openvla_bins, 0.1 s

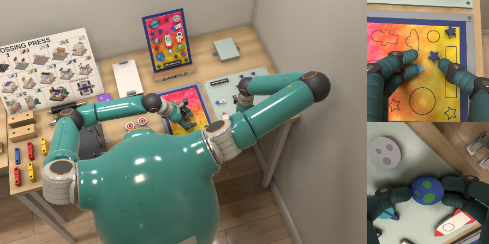R 247 -9 1619, 4 52 85, -48 76 -44, 34, tips 0 -27 129, 12 24 130, -12 24 130. L 27 -8 1585, 60 27 75, 27 82 -50, 25, tips 0 22 145, 12 -21 146, -12 -20 146. Base. Camera 1381, -4 -52 -85

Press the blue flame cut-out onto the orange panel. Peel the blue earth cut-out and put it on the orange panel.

128 127 126 128 128 128 38 128 128 128 128 127 128 128 128 128 128 126 125 128 128 128 56 128 128 128 128 128 128 128 128 128 128 128 128
